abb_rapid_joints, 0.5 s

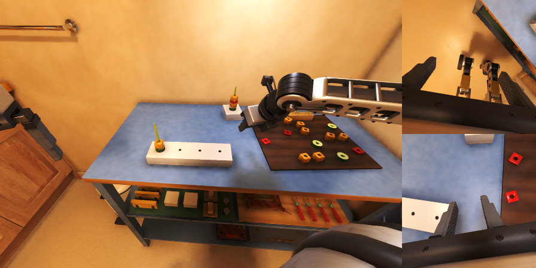R joints 90 89 -94 131 -120 67 58, 413 -361 938, 54 -9 -84, -17 -99 0, 41. L joints 109 45 -88 108 -72 100 -115, 397 169 1054, 0 0 -100, 0 -100 0, 110. Torso joints 376. Camera 116 -38 1258, 68 -34 -65, -44 -90 0
T_ROB_R: MoveAbsJ [89.8,89.3,-93.7,131.2,-120.3,67.5,58.0], vmax, fine, tool0;
T_ROB_R: g_MoveTo 41.0;
T_ROB_L: MoveAbsJ [109.1,44.9,-87.8,108.3,-71.9,100.4,-114.7], vmax, fine, tool0;
T_ROB_L: g_MoveTo 110.0;
Set_torso [375.9];

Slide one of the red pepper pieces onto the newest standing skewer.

T_ROB_R: MoveAbsJ [82.3,101.6,-98.7,119.1,-116.6,41.0,32.6], vmax, fine, tool0;
T_ROB_L: MoveAbsJ [109.5,44.7,-87.6,107.9,-71.5,100.9,-114.7], vmax, fine, tool0;
Set_torso [371.9];
